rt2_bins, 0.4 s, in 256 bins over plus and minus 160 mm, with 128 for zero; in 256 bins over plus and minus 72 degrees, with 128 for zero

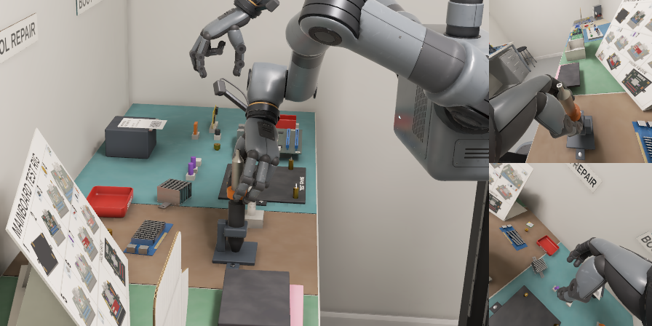R 486 -259 283, -1 0 -100, 100 4 -1, 57, tips 17 10 124, 27 83 125, 6 84 124, -13 40 67. L 470 68 136, 37 8 -93, 23 -97 1, 45, tips 16 -16 124, 26 -78 125, 6 -77 125, -13 -40 67. Base. Camera 601 1472 696, -9 -94 -34, -100 9 3

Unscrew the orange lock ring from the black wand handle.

0 128 128 128 128 128 128 104 128 128 128 128 128 128 128 128 128 128 128 128 128 128 128 128 128 80 134 128 128 128 128 128 128 128 128 128 128 128 128 128 128 128
